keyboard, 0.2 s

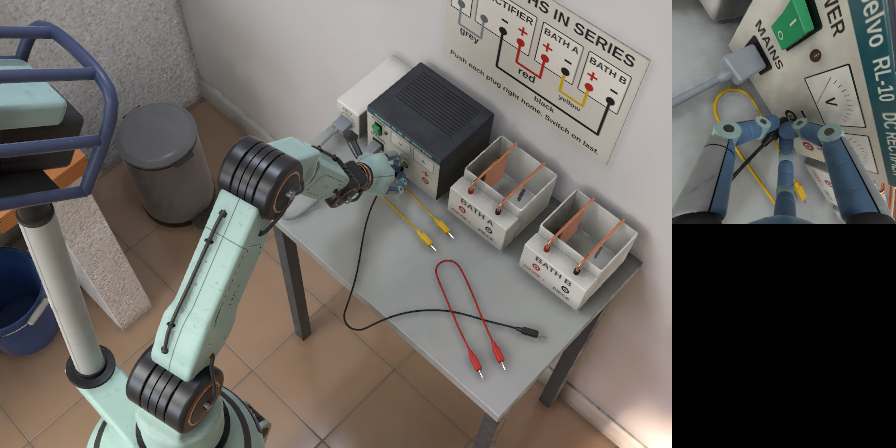R 66 1494 1012, 50 66 56, 87 -37 -33, 6, tips 0 -15 145, 1 2 139, -13 11 145. Base. Camera 2391, -4 86 51, 100 4 0

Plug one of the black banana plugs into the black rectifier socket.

> a7 f3 s7 i2 e2 l2 x1
